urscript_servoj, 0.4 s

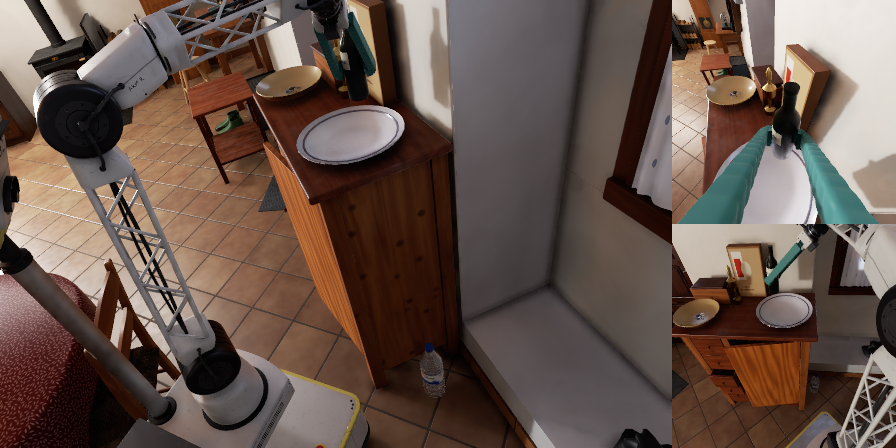R joints 32 1 87 35 66 -58, 810 -210 1298, 64 22 -74, 32 -95 -1, 61. Torso joints 212. Camera -309 -806 1800, 62 45 -64, 42 -88 -21
servoj([0.5542, 0.0204, 1.5240, 0.6150, 1.1530, -1.0057])
rq_move(174)
set_torso([0.212])

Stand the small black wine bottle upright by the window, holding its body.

servoj([0.6910, -0.0001, 1.5374, 0.6049, 1.1623, -1.0042])
rq_move(200)
